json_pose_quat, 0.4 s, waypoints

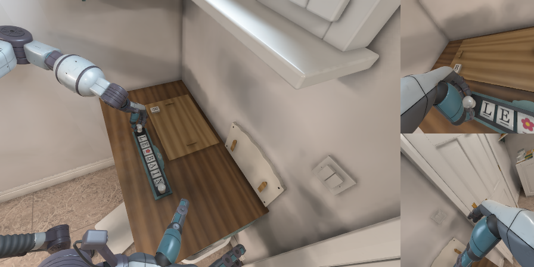R 679 -274 423, 80 46 -40, 46 -88 -10, 119, tips 21 -14 152, 30 130 154, 6 130 155. L 629 374 70, -14 -17 -98, -68 -70 22, 33, tips 21 -31 153, 34 -84 155, 9 -85 154. Base. Camera 590 -336 855, 32 54 -78, 91 -41 9
{"right": {"position": [0.679, -0.274, 0.423], "rotation": [0.170, -0.818, -0.171, -0.521], "gripper": 0.119, "thumb": [0.021, -0.014, 0.152], "index": [0.030, 0.130, 0.154], "middle": [0.006, 0.130, 0.155]}, "left": {"position": [0.629, 0.374, 0.070], "rotation": [0.104, 0.922, -0.372, -0.036], "gripper": 0.033, "thumb": [0.021, -0.031, 0.153], "index": [0.034, -0.084, 0.155], "middle": [0.009, -0.085, 0.154]}, "base": [0.000, 0.000, 0.000]}

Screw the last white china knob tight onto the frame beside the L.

{"left": {"position": [0.629, 0.373, 0.071], "rotation": [0.105, 0.994, 0.037, 0.003], "gripper": 0.026, "thumb": [0.021, -0.035, 0.153], "index": [0.034, -0.079, 0.155], "middle": [0.009, -0.081, 0.154]}}
